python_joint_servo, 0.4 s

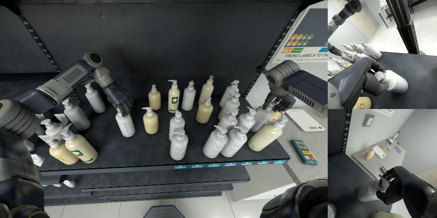R joints 68 96 -92 76 59 -88 89, 509 -540 169, 1 0 -100, 18 -98 0, 24, tips 16 29 124, 20 69 125, 4 66 125, -13 61 122, -28 63 109. L joints 32 89 -82 55 121 -105 -101, 513 177 168, 0 0 -100, 64 77 0, 24, tips 15 -27 124, 22 -68 126, 4 -66 125, -13 -61 121, -27 -62 109. Torso joints 834. Base. Camera 115 -5 596, 69 -4 -72, -5 -100 0
right.servo_j([1.181, 1.668, -1.613, 1.330, 1.026, -1.532, 1.561])
right.gripper.move(0.024)
right.move_thumb(0.016, 0.029, 0.124)
right.move_index(0.020, 0.069, 0.125)
right.move_middle(0.004, 0.066, 0.125)
right.move_ring(-0.013, 0.061, 0.122)
right.move_little(-0.028, 0.063, 0.109)
left.servo_j([0.560, 1.551, -1.437, 0.953, 2.111, -1.829, -1.769])
left.gripper.move(0.024)
left.move_thumb(0.015, -0.027, 0.124)
left.move_index(0.022, -0.068, 0.126)
left.move_middle(0.004, -0.066, 0.125)
left.move_ring(-0.013, -0.061, 0.121)
left.move_little(-0.027, -0.062, 0.109)
torso.move(0.834)
base.move(0.000, 0.000, 0.000)

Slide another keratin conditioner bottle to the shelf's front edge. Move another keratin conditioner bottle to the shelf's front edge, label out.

right.servo_j([1.313, 1.689, -1.573, 1.453, 1.032, -1.533, 1.523])
right.gripper.move(0.010)
right.move_thumb(0.020, 0.068, 0.104)
right.move_index(0.020, 0.041, 0.115)
right.move_middle(0.005, 0.052, 0.120)
right.move_ring(-0.013, 0.060, 0.122)
right.move_little(-0.028, 0.062, 0.109)
left.servo_j([0.523, 1.567, -1.407, 0.904, 2.127, -1.802, -1.669])
left.gripper.move(0.009)
left.move_thumb(0.021, -0.069, 0.104)
left.move_index(0.020, -0.039, 0.115)
left.move_middle(0.004, -0.052, 0.120)
left.move_ring(-0.013, -0.059, 0.121)
